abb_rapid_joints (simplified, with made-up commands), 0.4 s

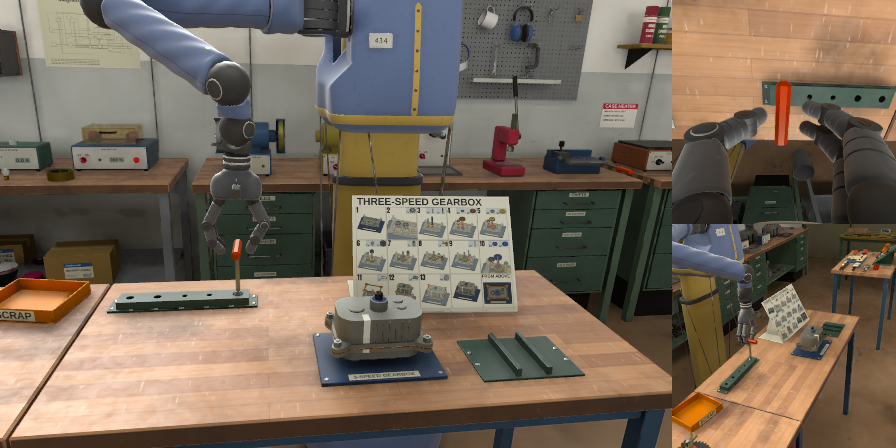R joints 91 65 -117 121 -68 -16 -131, 567 -428 147, 3 -4 -100, 6 -100 4, 44, tips 0 -34 177, 15 33 178, -15 33 178. Torso joints 945. Base. Camera 1659 -272 552, -95 6 -31, 6 100 2
MoveAbsJ [91.0,65.4,-117.1,120.6,-67.8,-15.8,-130.6], v10, fine, tool0;
g_MoveTo 44.4;
Set_thumb [0.0,-34.1,176.8];
Set_index [15.2,32.8,177.8];
Set_middle [-15.2,33.0,178.1];
Set_torso [945.5];
Set_base [0.0,0.0,0.0];

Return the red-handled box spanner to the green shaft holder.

MoveAbsJ [91.2,65.5,-117.0,120.8,-68.1,-15.7,-130.5], v10, fine, tool0;
Set_thumb [0.0,-34.0,176.7];
Set_index [15.2,32.1,177.7];
Set_middle [-15.2,32.3,178.0];
